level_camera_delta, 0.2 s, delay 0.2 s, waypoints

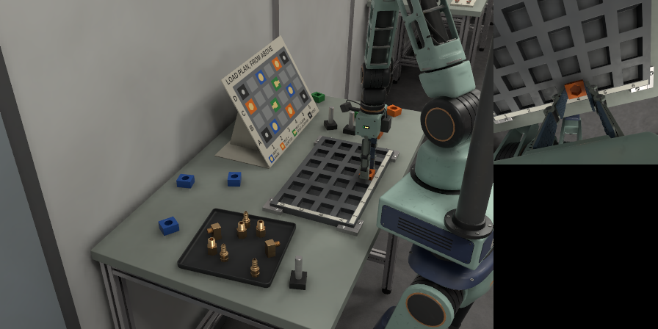R 312 825 1298, 1 100 0, 45 0 89, 41. Base. Camera 871, -2 53 85, 100 4 0

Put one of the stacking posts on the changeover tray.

R500500500500501500507 B500500500
